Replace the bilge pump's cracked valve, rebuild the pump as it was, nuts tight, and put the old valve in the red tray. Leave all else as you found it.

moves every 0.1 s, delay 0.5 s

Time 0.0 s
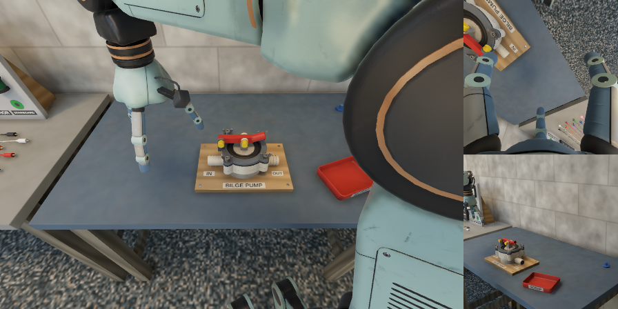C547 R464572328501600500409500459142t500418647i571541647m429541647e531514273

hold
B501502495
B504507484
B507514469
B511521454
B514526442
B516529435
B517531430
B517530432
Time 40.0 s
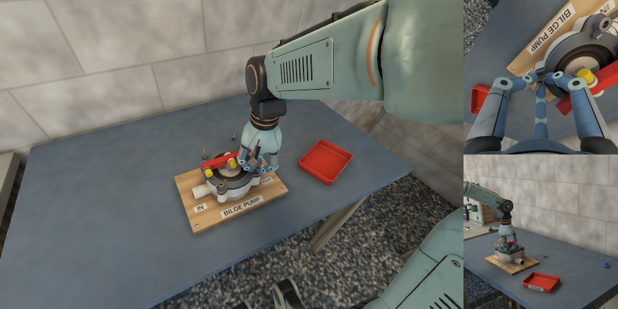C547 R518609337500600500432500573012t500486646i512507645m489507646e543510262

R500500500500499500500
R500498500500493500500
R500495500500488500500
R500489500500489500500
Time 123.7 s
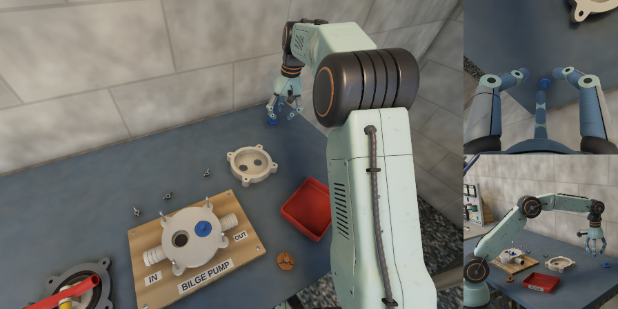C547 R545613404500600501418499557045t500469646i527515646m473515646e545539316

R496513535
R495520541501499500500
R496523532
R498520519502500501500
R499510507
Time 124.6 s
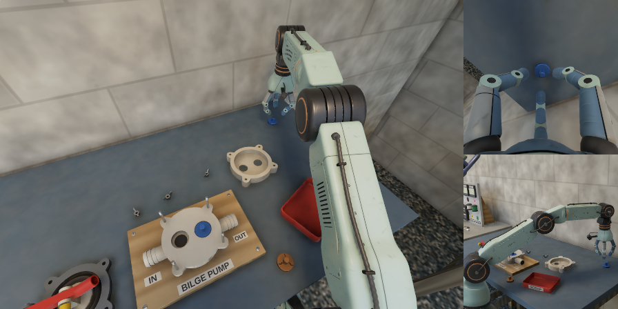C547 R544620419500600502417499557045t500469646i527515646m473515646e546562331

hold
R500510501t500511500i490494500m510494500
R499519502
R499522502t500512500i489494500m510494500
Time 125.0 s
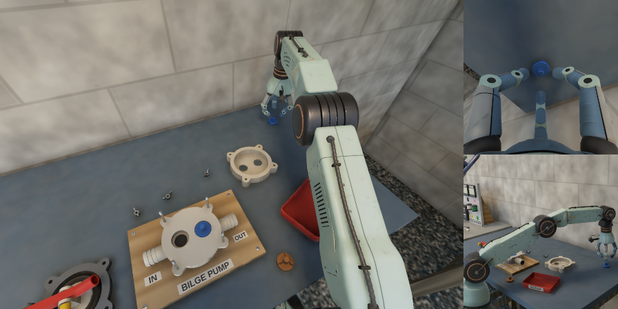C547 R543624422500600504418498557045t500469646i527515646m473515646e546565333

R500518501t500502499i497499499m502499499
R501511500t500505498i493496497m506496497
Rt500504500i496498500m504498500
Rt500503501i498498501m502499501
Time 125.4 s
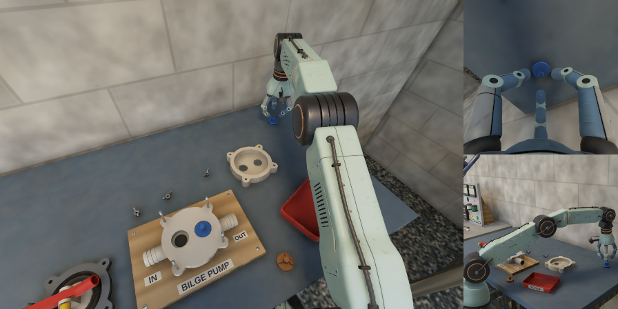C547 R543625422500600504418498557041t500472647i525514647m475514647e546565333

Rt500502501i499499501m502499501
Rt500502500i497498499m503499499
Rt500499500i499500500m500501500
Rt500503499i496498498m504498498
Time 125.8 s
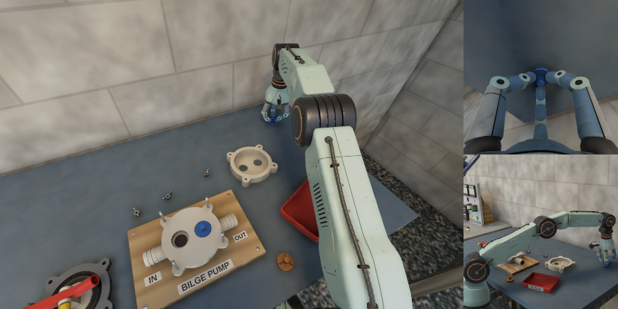C547 R543633423500600504418498557017t500483645i514508645m485508645e546566333

Rt500500501i500500501m500500501
Rt500502499i498499499m502499499
Rt500504498i494496497m506496497
Rt500506497i492496496m507495496
R500499500t500505498m506496497
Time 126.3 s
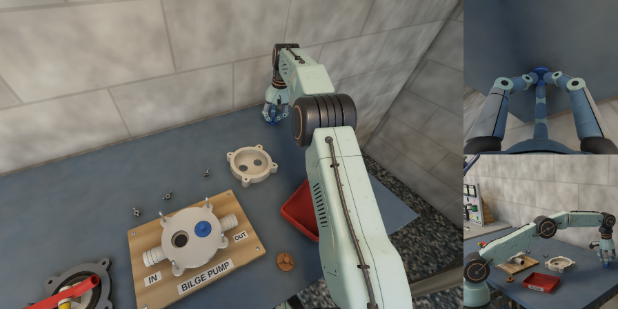C547 R543633423500600504418498557012t500486646i512507646m488507646e546566333

R499494500m506497497
R498487498t500504498i494497497
R493479488i495497497m505498497
R487472478t500503499i496497498m504498498
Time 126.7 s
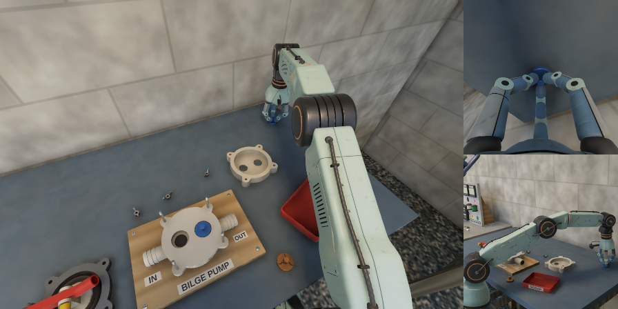C547 R543633423500600504418498557009t500487646i511506646m489507646e546566333

R482471468
R478475462t500504498i495497497m506497497
R476478459499500500500m505497498
R476480458t500503498i496498498m504498498
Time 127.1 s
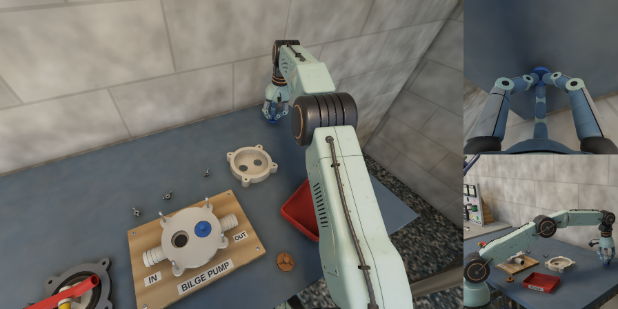C547 R543629422500600504418498557009t500487646i510506646m489506646e545565333

R476482458
R475484457t500504498i494497497m505497497
R475485457t500506497i492496496m508496496
R476486457i491495495
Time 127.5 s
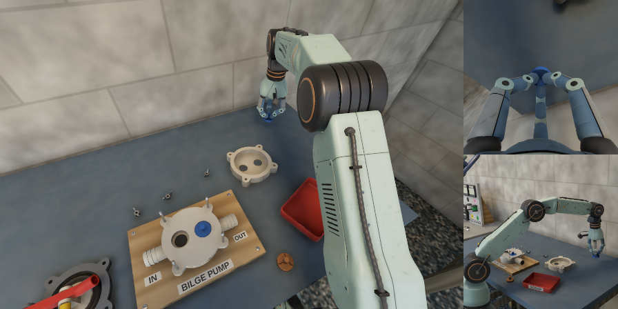C547 R534617407500600504418498557009t500487646i511506646m489507645e541545321

R475487457t500507497
R474487456m508495496
R474488456t500506497
R475489457
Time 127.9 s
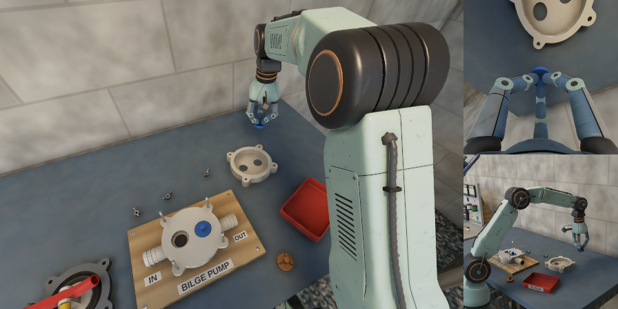C547 R523610389500600504418498557009t500487646i511506646m489506645e537529304

R475490456
R475492456
R475494457499501500500
R476496460
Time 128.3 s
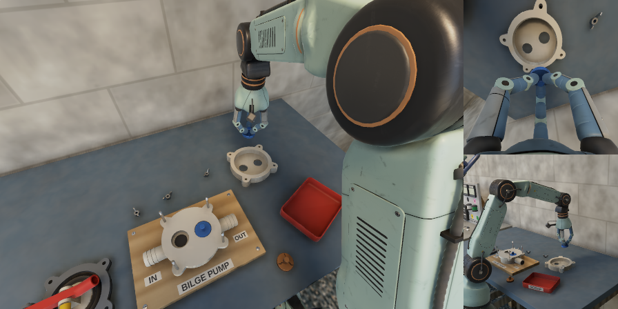C547 R512604370500600504418498557008t500488646i510506646m489506645e536519288

R482499470
R488503480
R494503491
hold
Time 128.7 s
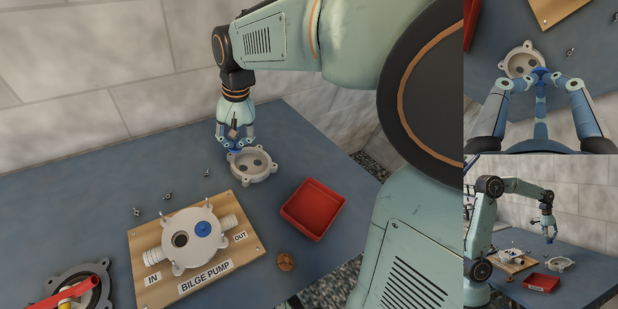C547 R501600350500600504418498557008t500488645i510506646m489506645e538513274

hold
hold
B499502500
B495506500
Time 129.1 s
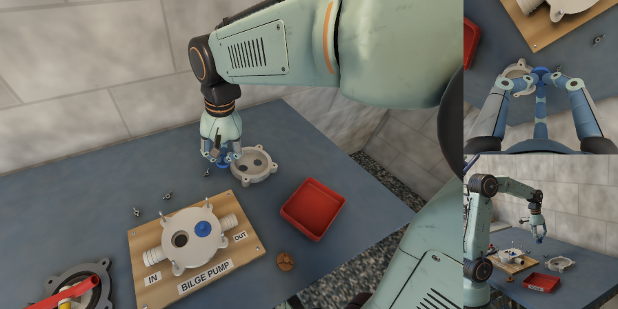C547 R494600338501600504418498557008t500488645i510506646m489506645e541511267

B490512500
B486519501
B482524501
B478529501
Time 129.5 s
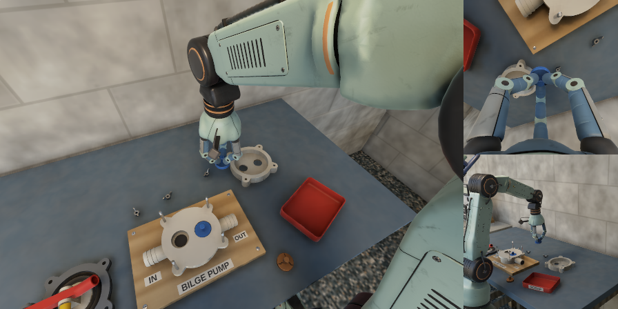C547 R494600338500600504418498557008t500488645i510506646m489506645e541511267

B476531500
B474534500
B474534501
B475534501
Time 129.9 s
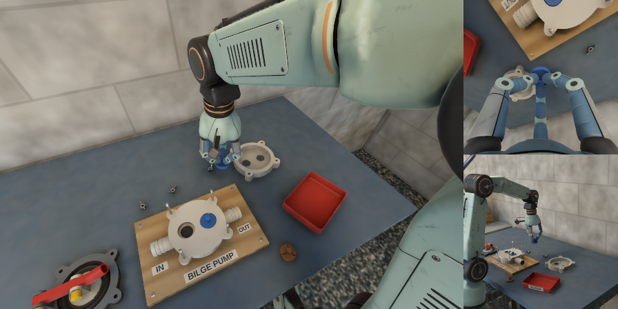C547 R494600338500600503418498557008t500488645i510506646m489506645e541511268

B476532501
B478529501
B481525501
B485519500
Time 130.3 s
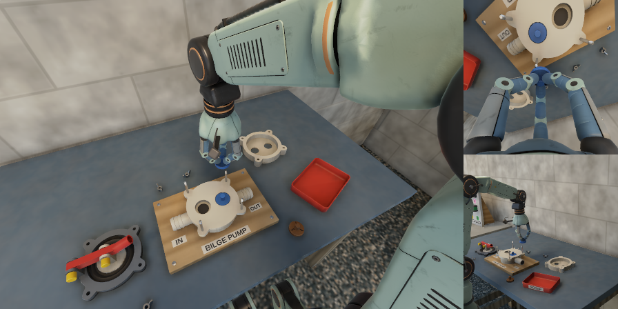C547 R494600338500600503418498557008t500488645i510506646m489506645e542511269

B490514500
B494508500
hold
hold
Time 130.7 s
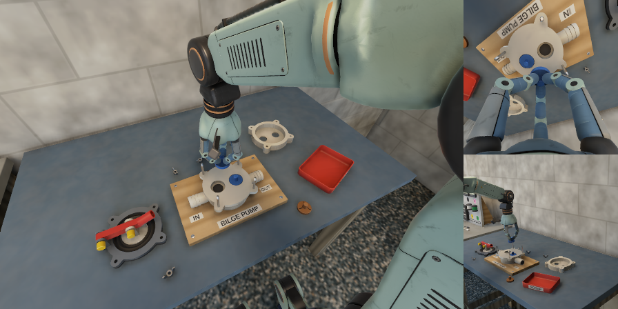C547 R494600338500600504418498557008t500488645i510506646m489506645e541511269

hold
hold
hold
hold
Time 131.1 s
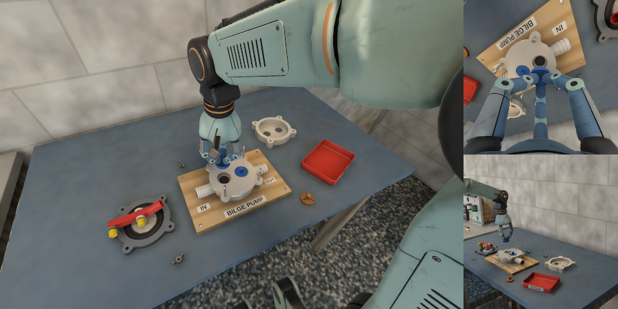C547 R494600338501600504418498557008t500488645i510506646m489506645e541511267

Rm509496495
hold
hold
R500508500
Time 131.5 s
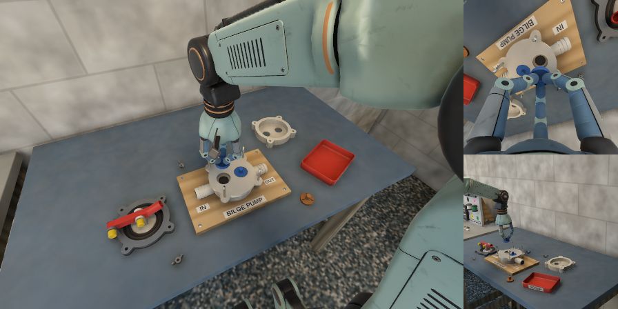C547 R494600338500600503418498557008t500488645i510506646m489506645e541511267

R500517501
R500526501
R501531501499500501500
R501526500
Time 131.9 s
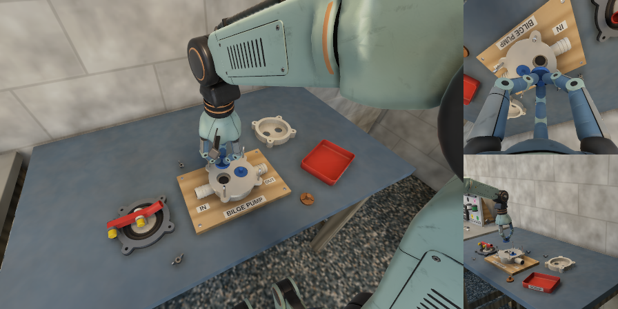C547 R494600338500600503418498557008t500488645i510506646m489506645e541511267

R500517500500500500500
R500508500
hold
hold
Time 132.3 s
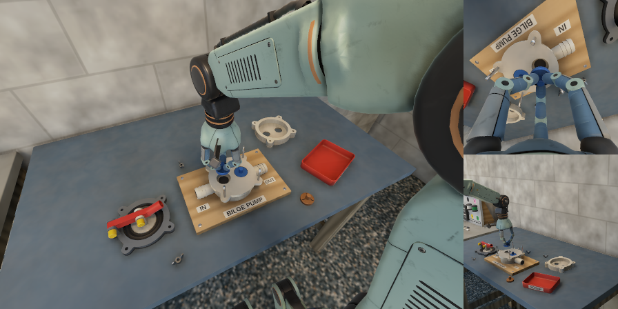C547 R494607338500600503418498557008t500488645i510506646m489506645e539512269

hold
hold
hold
hold
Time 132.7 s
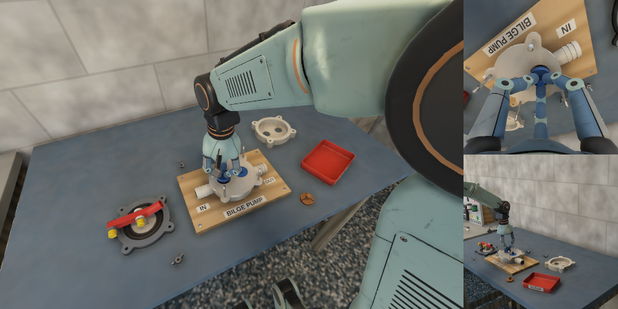C547 R495615338500600503418498557008t500488645i510506646m489506645e538513272

R500502500
R500504500
R500505500
R500505500
R500506500
R500506500
R500505500
R500504500
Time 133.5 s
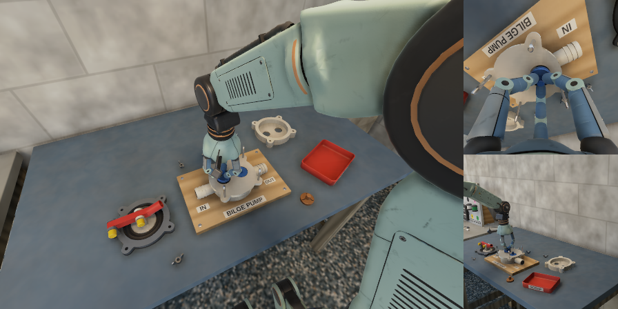C547 R495616338500600503418498557008t500488645i510506646m489506645e537513272

hold
hold
R500500500
hold
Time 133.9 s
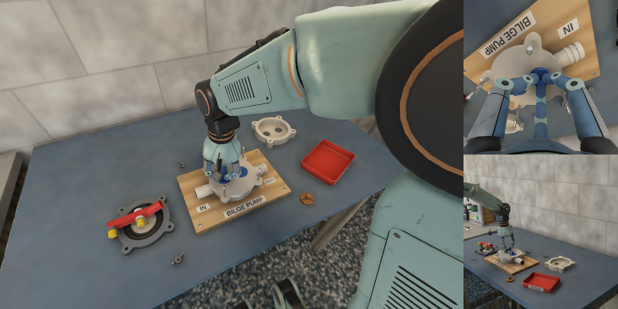C547 R495618338500600503418498557008t500488645i510506646m489506645e537513273

hold
Rt500503499i495497498m504497498
R500499500t500499500i499500500m501500500
R500493500t500498500i502501500m498501500
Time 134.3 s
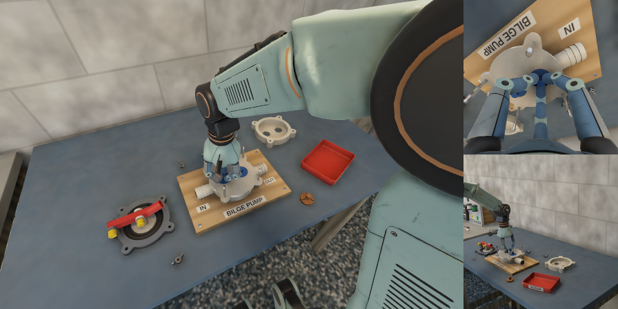C547 R495619338500600503418498557008t500488645i510506645m489506645e536513273

R500487500t500496500i504502500m497502500
R500490500t500489500i510506500m491506500
R500497500t500485500i514509500m486508500
Rt500488501m488507501
Ri507504501
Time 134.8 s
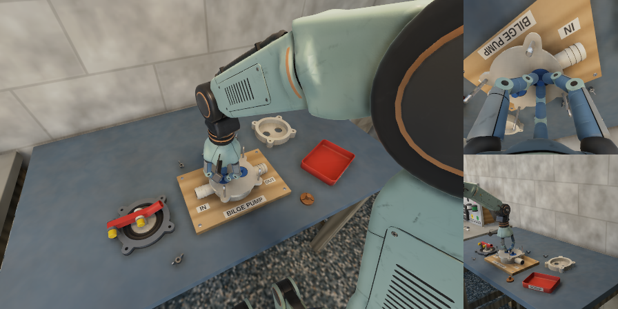C547 R495619338500600503418498557010t500487646i511506646m489507646e536513273

hold
R501498500t500494500i506503500m495503500
R502489502t500482500i515509500m485508500
R504479506t500472500i524514500m476514500
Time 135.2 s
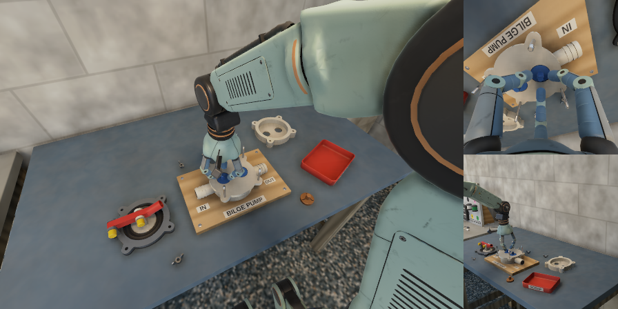C547 R495616339500600503418498557030t500476646i520511646m481512646e537513272

R512474517t500466500i530518500m469517500
R521473530t500464499i533519499m467519499
R527482540499500500500t500472496i527516496m473515496
R530493544t500484496
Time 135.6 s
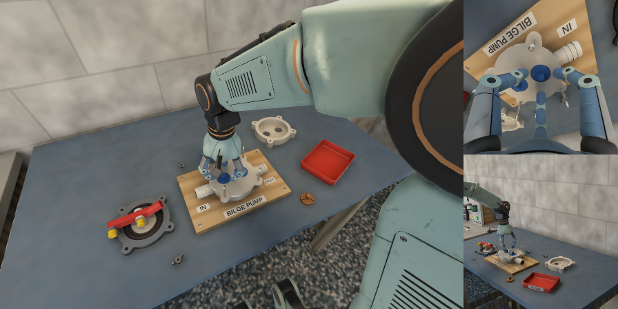C547 R495615339500600503418498557047t500469647i527516647m473516646e537513272

R531501545t500493497
R531506545
R530510544500500499500i501500499m499501499
R529513544
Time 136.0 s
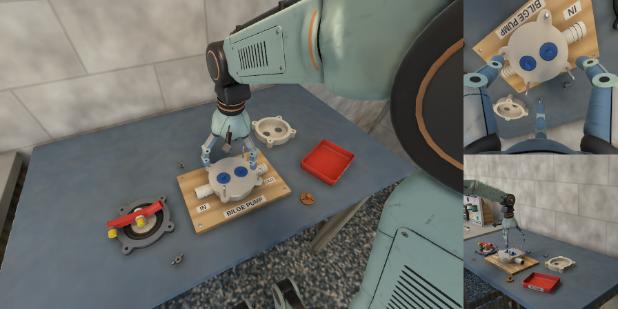C547 R501604348499600502418498557137t500423647i566538647m434538647e538512272

R530516544
R530518543
R529520543
R528521542
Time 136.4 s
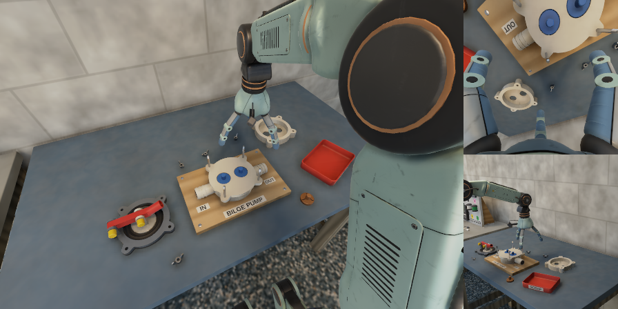C547 R513604366499600501418499557142t500412643i576544644m424543644e537517284

R527524540500501500500
R525527537
R517525526
R509519515
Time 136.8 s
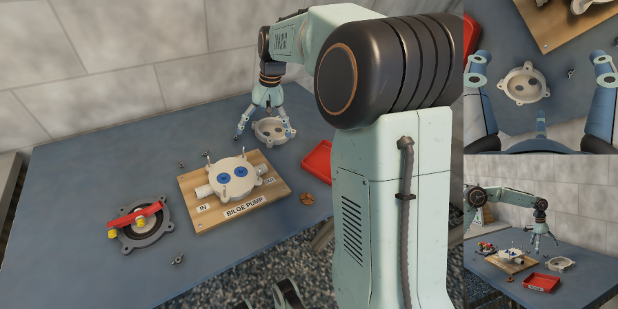C547 R528612387500600500418499557142t500412643i576544643m424544643e538526301

R503510506
hold
R500500500
hold
